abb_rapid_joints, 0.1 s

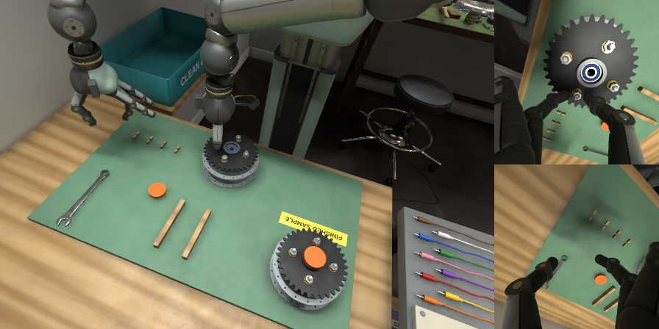R joints 115 64 -127 110 -74 6 3, 466 -391 145, -1 0 -100, -64 77 0, 58, tips 0 -39 145, 23 103 129, 0 37 146, -23 101 131. L joints 100 -13 -111 94 -66 8 40, 381 -136 104, 0 0 -100, 93 38 0, 20, tips 0 20 145, 23 -97 134, 0 -18 147, -23 -103 129. Torso joints 761. Base. Camera 869 65 626, -64 -15 -76, -34 94 10
T_ROB_R: MoveAbsJ [115.3,64.2,-126.7,109.8,-73.7,5.6,3.0], vmax, fine, tool0;
T_ROB_R: g_MoveTo 58.0;
T_ROB_R: Set_thumb [0.0,-38.8,145.1];
T_ROB_R: Set_index [23.0,102.8,128.9];
T_ROB_R: Set_middle [0.0,36.8,146.4];
T_ROB_R: Set_ring [-23.0,101.0,130.7];
T_ROB_L: MoveAbsJ [100.4,-13.2,-111.1,94.4,-65.9,8.1,39.8], vmax, fine, tool0;
T_ROB_L: g_MoveTo 20.2;
T_ROB_L: Set_thumb [0.0,19.7,145.1];
T_ROB_L: Set_index [23.0,-97.3,133.8];
T_ROB_L: Set_middle [0.0,-18.2,146.8];
T_ROB_L: Set_ring [-23.0,-102.6,129.1];
Set_torso [761.4];
Set_base [0.0,0.0,0.0];

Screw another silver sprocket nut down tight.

T_ROB_R: MoveAbsJ [115.5,64.2,-126.7,109.9,-73.8,5.7,3.0], vmax, fine, tool0;
T_ROB_R: g_MoveTo 58.1;
T_ROB_R: Set_thumb [0.0,-38.4,145.1];
T_ROB_R: Set_index [23.0,102.9,128.6];
T_ROB_R: Set_middle [0.0,37.2,146.4];
T_ROB_R: Set_ring [-23.0,102.7,129.1];
T_ROB_L: MoveAbsJ [96.8,-12.5,-108.0,93.1,-70.4,5.4,64.2], vmax, fine, tool0;
T_ROB_L: g_MoveTo 11.3;
T_ROB_L: Set_thumb [0.0,15.1,143.6];
T_ROB_L: Set_index [23.0,-101.3,130.8];
T_ROB_L: Set_middle [0.0,-11.6,144.8];
T_ROB_L: Set_ring [-23.0,-100.1,131.1];
Set_torso [760.2];
